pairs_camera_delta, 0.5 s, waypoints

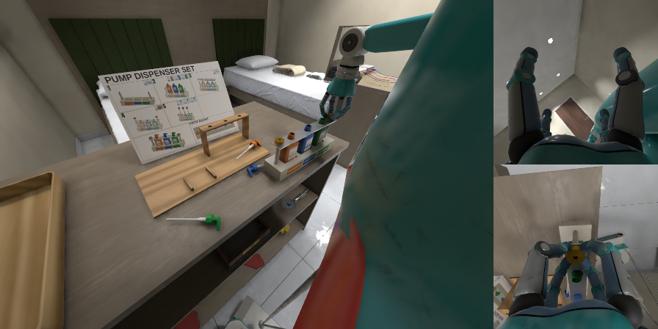R 306 -178 595, 0 75 66, -17 65 -74, 21, tips 0 -17 122, 17 0 122, 0 17 123, -17 0 123. L -185 -164 -241, 81 -35 -47, -3 78 -62, 126, tips 0 73 123, 73 0 123, 0 -73 123, -73 0 123. Base. Head -52 41. Camera 1177, 0 -75 -66

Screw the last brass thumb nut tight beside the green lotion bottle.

R: position x=+0 y=+0 z=-1 rotation rx=+0.1 ry=+51.5 rz=+45.1 grip=-15 thumb thumb_x=+0 thumb_y=+21 thumb_z=-12 index index_x=-29 index_y=+0 index_z=-19 middle middle_x=+0 middle_y=-29 middle_z=-19 ring ring_x=+30 ring_y=+0 ring_z=-19 | L: position x=+0 y=+0 z=+0 | base forward=+0 left=+0 turn_left=+0.0 | head pan=+0.1 tilt=+0.0
